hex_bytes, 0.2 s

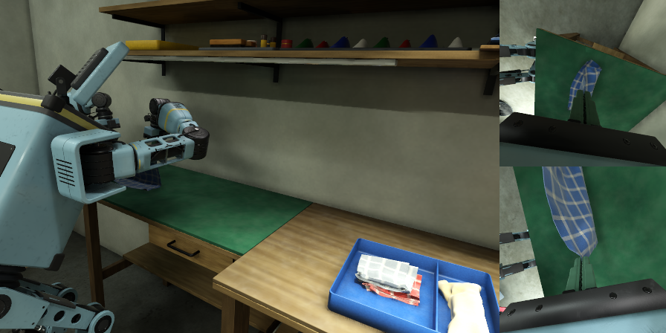R -400 339 1369, -17 98 9, 47 0 88, 2. L -640 338 1488, 17 98 -9, 46 0 89, 2. Base. Camera 513, 1 27 96, 100 -5 0

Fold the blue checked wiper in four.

8647586167EC8E681BFDA78E786623812739837FFF800800800
